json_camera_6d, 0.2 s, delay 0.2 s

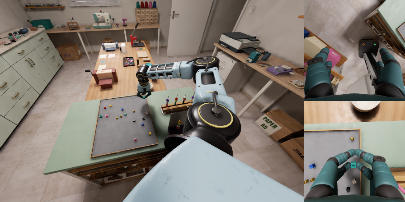R -57 -47 784, -5 48 87, 98 -13 13, 0, tips 19 -4 131, 19 9 131, -19 11 131, -19 -16 131. L -470 280 92, 0 70 72, 58 -58 57, 112, tips 19 66 131, 19 -66 131, -19 -66 131, -19 66 131. Base. Head -54 46. Camera 620, 0 -69 -72
{"right": {"position": [-0.057, -0.047, 0.784], "rotation": [-0.177, -0.865, 0.469, 0.983, -0.130, 0.131], "gripper": 0.000, "thumb": [0.019, -0.004, 0.131], "index": [0.019, 0.009, 0.131], "middle": [-0.019, 0.011, 0.131], "ring": [-0.019, -0.016, 0.131]}, "left": {"position": [-0.470, 0.280, 0.092], "rotation": [-0.813, -0.417, 0.406, 0.582, -0.584, 0.566], "gripper": 0.112, "thumb": [0.019, 0.066, 0.131], "index": [0.019, -0.066, 0.131], "middle": [-0.019, -0.066, 0.131], "ring": [-0.019, 0.066, 0.131]}, "base": [0.000, 0.000, 0.000], "head": [-0.949, 0.801]}

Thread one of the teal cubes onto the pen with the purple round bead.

{"right": {"position": [0.070, -0.074, 0.743], "rotation": [-0.191, -0.860, 0.474, 0.980, -0.143, 0.136], "gripper": 0.000, "thumb": [0.019, -0.001, 0.130], "index": [0.019, 0.005, 0.129], "middle": [-0.019, 0.007, 0.129], "ring": [-0.019, -0.011, 0.129]}, "left": {"position": [-0.469, 0.279, 0.092], "rotation": [-0.813, -0.419, 0.404, 0.582, -0.584, 0.566], "gripper": 0.112, "thumb": [0.019, 0.066, 0.131], "index": [0.019, -0.066, 0.131], "middle": [-0.019, -0.066, 0.131], "ring": [-0.019, 0.066, 0.131]}, "base": [0.000, 0.000, 0.000], "head": [-0.949, 0.801]}
